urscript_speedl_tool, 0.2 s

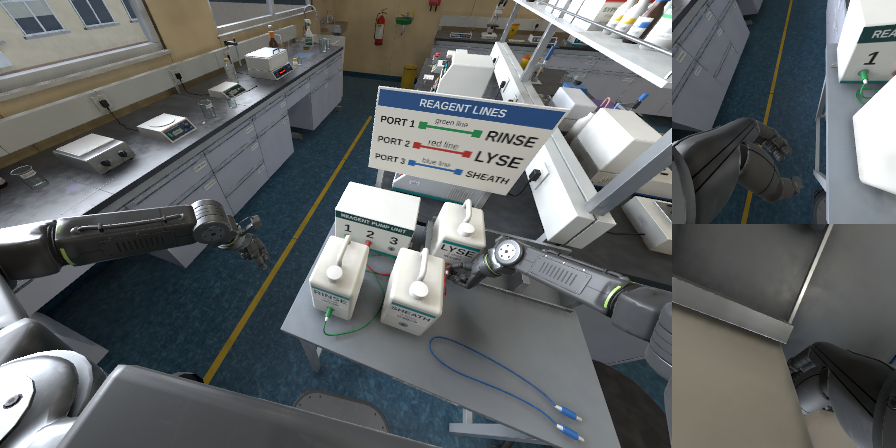R 361 635 365, -69 50 52, 31 85 -42, 7, tips 8 30 104, 20 50 107, 3 49 106, -9 36 47, -18 35 43. L -196 526 326, 40 84 -36, 23 -48 -85, 28, tips 13 -19 104, 20 -60 105, 5 -60 105, -9 -34 55, -18 -34 49. Base. Camera 688, 0 75 66, 100 0 0

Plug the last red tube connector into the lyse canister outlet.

speedl(in_tool([0.002, -0.006, 0.003, 0.00, 0.00, 0.00]), a=5) # right
rq_move(255) # right
set_thumb([0.000, 0.000, 0.000]) # right
set_index([0.000, 0.000, 0.000]) # right
set_middle([0.000, 0.000, 0.000]) # right
set_ring([0.000, 0.000, 0.000]) # right
set_little([0.000, 0.000, 0.000]) # right
speedl(in_tool([0.002, -0.002, 0.000, 0.00, 0.00, 0.00]), a=5) # left
rq_move(165) # left
set_thumb([0.000, 0.000, 0.000]) # left
set_index([0.000, 0.000, 0.000]) # left
set_middle([0.000, 0.000, 0.000]) # left
set_ring([0.000, 0.000, 0.000]) # left
set_little([0.000, 0.000, 0.000]) # left
set_base([0.000, 0.000, 0.00])
